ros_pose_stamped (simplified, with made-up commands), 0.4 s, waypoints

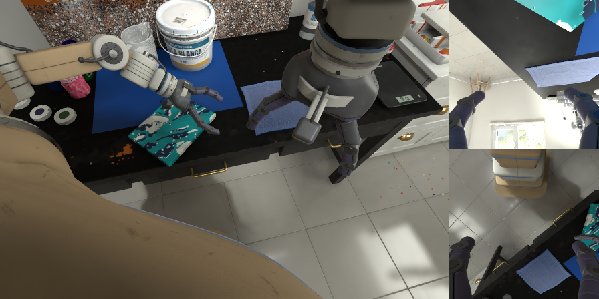R 281 41 1105, 0 0 -100, 0 100 0, 126, tips 0 -74 146, 0 74 147. L 423 281 871, 37 -67 -65, 88 47 1, 106, tips 0 61 146, 0 -61 147. Camera 75 39 1387, 43 26 -86, 53 -85 0
right_pose: {position: {x: 0.2805, y: 0.0406, z: 1.1048}, orientation: {x: 0.000, y: -1.000, z: 0.001, w: 0.001}}
right_gripper: {position: 0.1261}
right_thumb: {thumb_x: 0.0000, thumb_y: -0.0744, thumb_z: 0.1461}
right_index: {index_x: 0.0000, index_y: 0.0736, index_z: 0.1467}
left_pose: {position: {x: 0.4229, y: 0.2810, z: 0.8706}, orientation: {x: 0.469, y: 0.777, z: -0.211, w: 0.364}}
left_gripper: {position: 0.1058}
left_thumb: {thumb_x: 0.0000, thumb_y: 0.0614, thumb_z: 0.1464}
left_index: {index_x: 0.0000, index_y: -0.0610, index_z: 0.1470}

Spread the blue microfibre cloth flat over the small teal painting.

right_pose: {position: {x: 0.2805, y: 0.0406, z: 1.1048}, orientation: {x: 0.000, y: -1.000, z: 0.001, w: 0.000}}
left_pose: {position: {x: 0.4490, y: 0.2557, z: 0.8558}, orientation: {x: 0.452, y: 0.821, z: -0.173, w: 0.303}}
left_gripper: {position: 0.0791}
left_thumb: {thumb_x: 0.0000, thumb_y: 0.0509, thumb_z: 0.1465}
left_index: {index_x: 0.0000, index_y: -0.0429, index_z: 0.1470}
